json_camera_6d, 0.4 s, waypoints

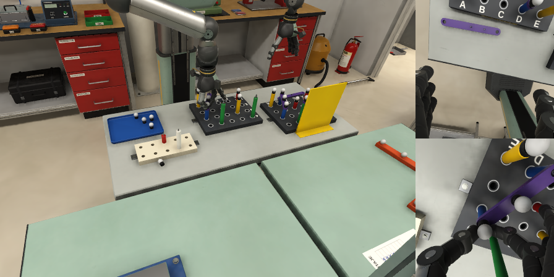R 1 -140 1075, 1 72 69, 63 -54 56, 9, tips 0 -14 144, 23 77 145, 0 12 145, -23 86 142. L 357 -408 1245, -4 76 65, -87 29 -40, 126, tips 0 76 145, 23 -74 147, 0 -74 147, -23 -74 147. Base. Camera 1540, 4 -76 -65
{"right": {"position": [0.001, -0.140, 1.075], "rotation": [-0.779, -0.430, 0.457, 0.627, -0.543, 0.558], "gripper": 0.009, "thumb": [0.000, -0.014, 0.144], "index": [0.023, 0.077, 0.145], "middle": [0.000, 0.012, 0.145], "ring": [-0.023, 0.086, 0.142]}, "left": {"position": [0.357, -0.408, 1.245], "rotation": [0.497, 0.583, -0.643, -0.867, 0.295, -0.402], "gripper": 0.126, "thumb": [0.000, 0.076, 0.145], "index": [0.023, -0.074, 0.147], "middle": [0.000, -0.074, 0.147], "ring": [-0.023, -0.074, 0.147]}, "base": [0.000, 0.000, 0.000]}

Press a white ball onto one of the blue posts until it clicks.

{"right": {"position": [0.001, -0.140, 1.075], "rotation": [-0.779, -0.430, 0.457, 0.627, -0.543, 0.558], "gripper": 0.010, "thumb": [0.000, -0.015, 0.143], "index": [0.023, 0.078, 0.146], "middle": [0.000, 0.013, 0.145], "ring": [-0.023, 0.087, 0.142]}, "left": {"position": [0.357, -0.408, 1.245], "rotation": [0.496, 0.583, -0.643, -0.867, 0.296, -0.401], "gripper": 0.126, "thumb": [0.000, 0.076, 0.145], "index": [0.023, -0.074, 0.147], "middle": [0.000, -0.074, 0.147], "ring": [-0.023, -0.074, 0.147]}, "base": [0.000, 0.000, 0.000]}
